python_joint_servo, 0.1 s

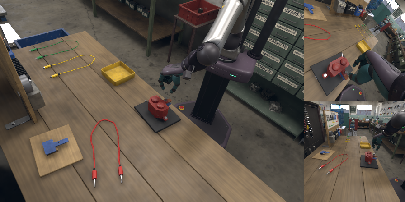R joints 5 30 4 84 -42 71 105, 567 -133 138, 0 0 -100, -2 -100 0, 12, tips 15 28 124, 15 66 125, 6 44 75, -10 40 66, -21 39 59. Torso joints 618. Base. Camera 1225 79 741, -65 -27 -71, -47 88 9
arm.servo_j([0.094, 0.517, 0.078, 1.472, -0.733, 1.246, 1.837])
arm.gripper.move(0.012)
arm.move_thumb(0.015, 0.028, 0.124)
arm.move_index(0.015, 0.066, 0.125)
arm.move_middle(0.006, 0.044, 0.075)
arm.move_ring(-0.010, 0.040, 0.066)
arm.move_little(-0.021, 0.039, 0.059)
torso.move(0.618)
base.move(0.000, 0.000, 0.000)

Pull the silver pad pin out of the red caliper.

arm.servo_j([0.085, 0.532, 0.076, 1.449, -0.726, 1.269, 1.852])
arm.move_middle(0.006, 0.043, 0.075)
arm.move_ring(-0.010, 0.040, 0.067)
